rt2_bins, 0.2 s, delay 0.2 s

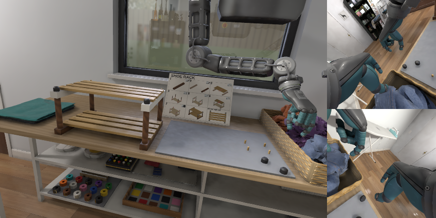R 284 158 189, 1 0 -100, 90 43 0, 23, tips 15 20 124, 15 74 125, 6 43 74, -10 40 66. L 228 294 219, 1 0 -100, -89 45 -1, 23, tips 15 -20 124, 15 -74 125, 6 -43 75, -10 -40 66. Base. Camera 988 -186 426, -93 -18 -31, -22 97 8

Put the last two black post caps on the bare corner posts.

0 128 129 94 129 128 129 194 128 128 128 128 128 128 128 128 128 128 128 128 128 128 128 128 128 128 192 128 128 128 128 128 128 128 128 128 128 128 128 128 128 128
